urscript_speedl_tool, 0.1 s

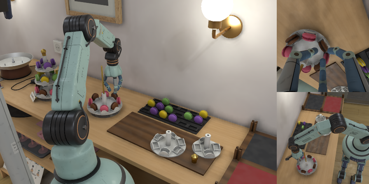R -140 712 1334, -1 100 -1, 97 1 -23, 31, tips 0 -24 147, 20 11 146, -20 11 147. Base. Camera 1656, -1 48 88, 100 1 0

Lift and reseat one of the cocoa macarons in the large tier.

speedl(in_tool([-0.101, 0.081, -0.014, 0.00, 0.00, 0.57]), a=5)
rq_move(199)
set_thumb([0.000, 0.000, 0.000])
set_index([0.000, 0.000, 0.000])
set_middle([0.000, 0.000, 0.000])
set_base([0.000, 0.000, 0.00])
